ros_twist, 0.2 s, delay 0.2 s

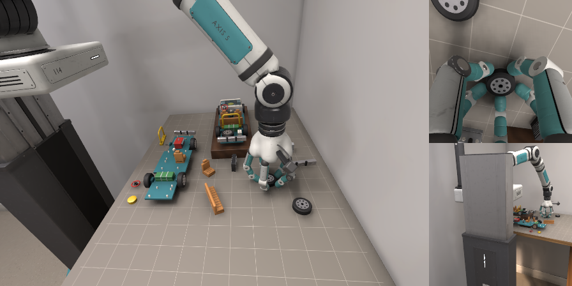R 676 -160 16, 0 0 -100, -71 71 0, 42, tips 0 -28 147, 27 -9 146, 17 24 146, -17 24 146, -27 -9 146. Base. Camera 571 -560 406, -6 84 -55, 99 0 -11

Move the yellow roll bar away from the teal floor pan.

twist: {linear: {x: 0.000, y: 0.000, z: 0.000}, angular: {x: 0.00, y: 0.00, z: 0.00}}
gripper: {position: 0.051}
thumb: {thumb_x: 0.000, thumb_y: 0.000, thumb_z: 0.000}
index: {index_x: 0.000, index_y: 0.000, index_z: 0.000}
middle: {middle_x: 0.000, middle_y: 0.000, middle_z: 0.000}
ring: {ring_x: 0.000, ring_y: 0.000, ring_z: 0.000}
little: {little_x: 0.000, little_y: 0.000, little_z: 0.000}
cmd_vel: {linear: {x: 0.000, y: 0.000}, angular: {z: 0.00}}
